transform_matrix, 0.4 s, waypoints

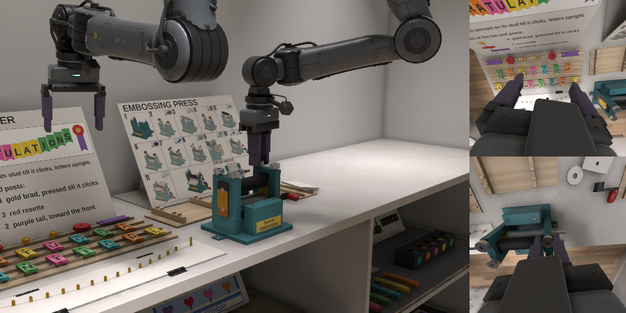R 218 -130 151, 0 0 -100, 11 -99 0, 23. L 400 246 253, 10 0 -99, -29 -96 -3, 94. Base. Camera -635 790 413, 70 -69 -20, -70 -71 1
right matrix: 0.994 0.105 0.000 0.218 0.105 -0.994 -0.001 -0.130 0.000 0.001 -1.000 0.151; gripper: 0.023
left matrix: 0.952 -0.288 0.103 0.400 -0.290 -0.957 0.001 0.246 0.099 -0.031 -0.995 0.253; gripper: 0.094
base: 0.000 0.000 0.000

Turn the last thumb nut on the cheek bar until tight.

right matrix: 0.995 0.096 0.000 0.218 0.096 -0.995 -0.001 -0.130 0.000 0.001 -1.000 0.151; gripper: 0.038
